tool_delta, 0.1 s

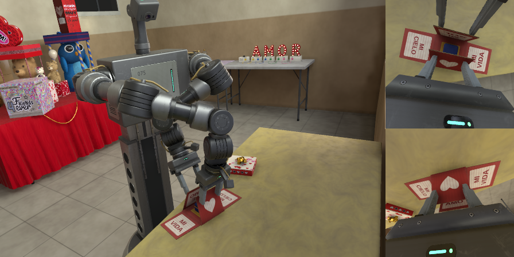R 9 546 782, -16 96 21, -78 0 -62, 60. L -45 550 850, 32 86 -40, -78 0 -62, 60. Base. Camera 634, -3 35 93, 100 9 0

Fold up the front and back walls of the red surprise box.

R487500510499496500500 L510500513500508500500 B500500500
